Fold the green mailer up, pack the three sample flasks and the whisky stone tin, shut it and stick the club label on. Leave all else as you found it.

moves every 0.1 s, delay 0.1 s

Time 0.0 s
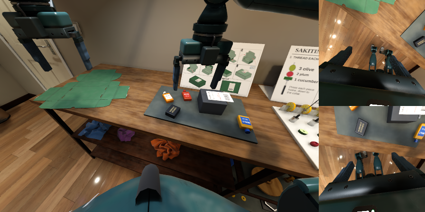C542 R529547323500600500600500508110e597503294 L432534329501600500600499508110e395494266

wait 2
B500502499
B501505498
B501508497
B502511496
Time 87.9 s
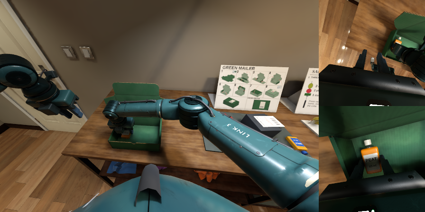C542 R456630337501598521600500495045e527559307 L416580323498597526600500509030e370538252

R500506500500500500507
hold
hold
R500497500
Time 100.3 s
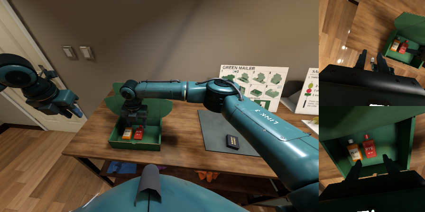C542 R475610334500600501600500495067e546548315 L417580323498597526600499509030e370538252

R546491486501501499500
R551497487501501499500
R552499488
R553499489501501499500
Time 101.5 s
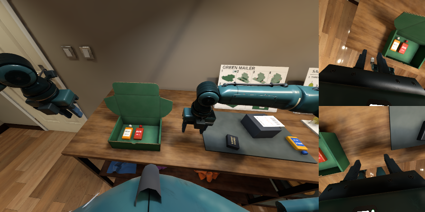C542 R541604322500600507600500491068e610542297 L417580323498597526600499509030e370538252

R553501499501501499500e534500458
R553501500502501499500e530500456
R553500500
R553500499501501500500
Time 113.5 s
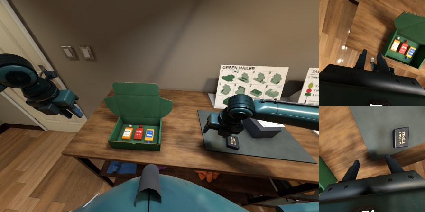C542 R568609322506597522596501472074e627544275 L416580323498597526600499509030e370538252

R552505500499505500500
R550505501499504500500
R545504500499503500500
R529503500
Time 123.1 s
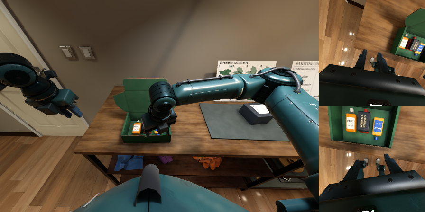C542 R499596315492598519593500537070e578540314 L416579323498597526600500509030e370538252

B489524487
B492519489
B495513493
B497507497
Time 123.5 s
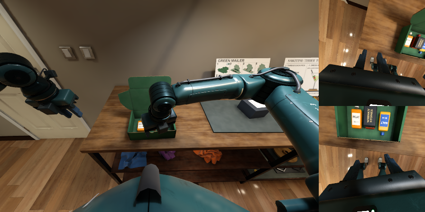C542 R499596315492598519593500537070e578540314 L417579323498597526600499509030e370538253

hold
hold
hold
hold
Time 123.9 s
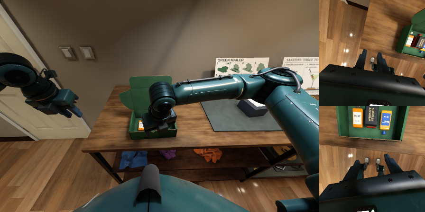C542 R499596315492598519593500537070e577540314 L416579323498597526600500509030e370538253

hold
hold
hold
R509498511502493503460 L503501507502507498500
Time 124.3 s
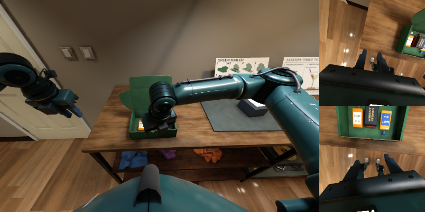C542 R499596315492598519593500537070e577540314 L416579323498597526600500509030e370538252

R517496523504487506500 L506502514504514497500
R521495527504484507500 L508502516505516496500
R520495526504484506500 L509501516505517496500
R519495526504484506500 L507501516505517496500
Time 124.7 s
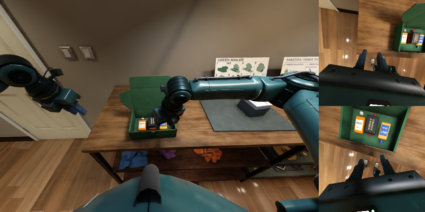C542 R506595325480596521584505554043e589541310 L419580329508595531599495490030e370539253

R519495526504484507500 L507502516505517496500
R520495527505484507500 L508502516505516496500
R520495527505485507500 L508502516505516496500
R520495526504485507500 L508502516504517496500
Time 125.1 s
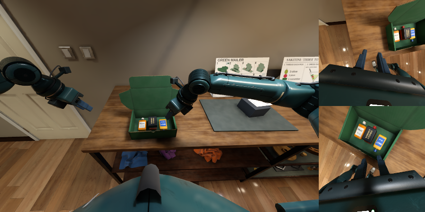C542 R514592336465591521568509573030e603543302 L422581336522591534593491464030e370540254

R520495526504484506500 L508502516504517496500
R520495526505484506500e511503490 L508502516505516496500
R520495526505484507500e508504492 L507502517505516496500
R520495526505484507500e505504495 L507502516505517496500
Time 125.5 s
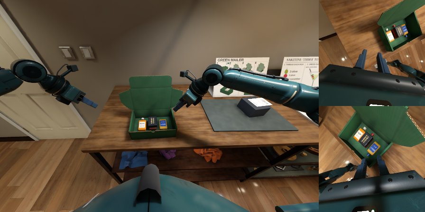C542 R523590348452586517548510587030e610545296 L426582343536587533580489441030e372542258

R519495526505484507500e501505499 L508502516505517495500
R519495526505484507500e497508502 L508503516505516496500e507505516
R519494526505484507500 L508501517505516496500e508502515
R520496526505484506500 L508501516505517496500e510503518
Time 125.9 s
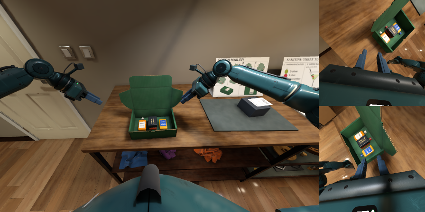C542 R532588359440579509524507597030e611548295 L429582351549582528562490422030e375544265

R520496526504484506500 L507502516505517496500
R518496527504484506500 L507503516505516496500
R513498525505485506495 L507502516505516496500
R497506516504490504500 L507502517505516496500
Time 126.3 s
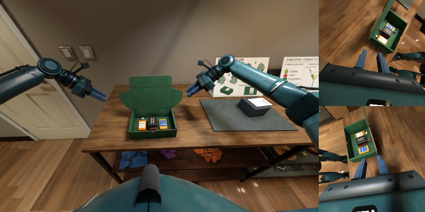C542 R540586371431573498500503600030e604551301 L432583358560577520540493409030e380546273

R480515506502495502495 L508502517505516496500
R471518501 L510503516505517496500
R472517499 L514505515504516497496
R483511499 L521511511503510498500
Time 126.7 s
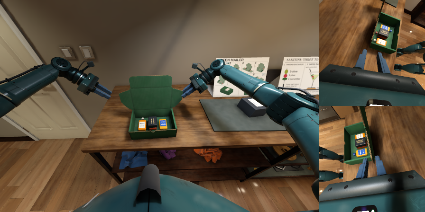C542 R531592374429571495492500600022e596554306 L436584365569572509515498401029e389549284

L528516507502505499496
R500499500 L530517504
L529516502e508505505
R500500500 L518510501
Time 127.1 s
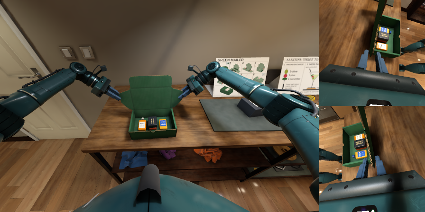C542 R528594374430571495493500600022e594556306 L448591368570571505507500400022e397553291

hold
hold
L499500500
hold
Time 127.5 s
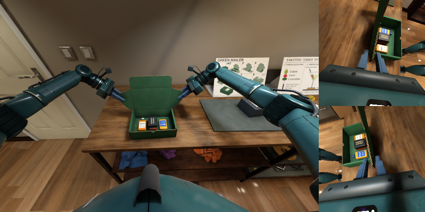C542 R528594373430571495493500600022e594556306 L451593368570571506508500400022e399554292

hold
hold
R501500501
hold
R500500500
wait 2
R500500500500500500478 L500500500500500500478
